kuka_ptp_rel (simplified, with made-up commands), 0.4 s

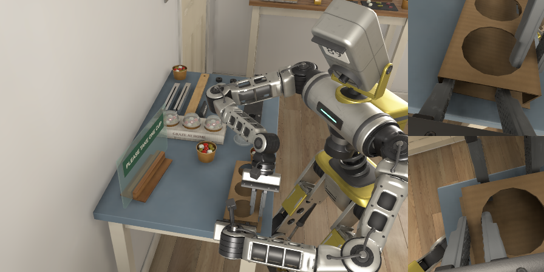R joints 75 20 -89 119 -126 71 45, 359 67 40, 28 41 -87, 83 -56 0, 15. L joints 60 34 -69 75 -61 84 -90, 427 75 17, -43 -68 -60, -84 54 0, 50. Torso joints 373. Base. Camera 807 725 909, -30 -74 -60, -93 37 2

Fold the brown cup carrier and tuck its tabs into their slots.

R: PTP_REL {A1 -0.77, A2 -0.04, A3 -0.67, A4 -0.28, A5 -1.11, A6 -0.52, A7 -0.04}
R: GRIP(9.3)
L: PTP_REL {A1 0.01, A2 -0.04, A3 -0.01, A4 -0.08, A5 0.00, A6 0.03, A7 -0.02}
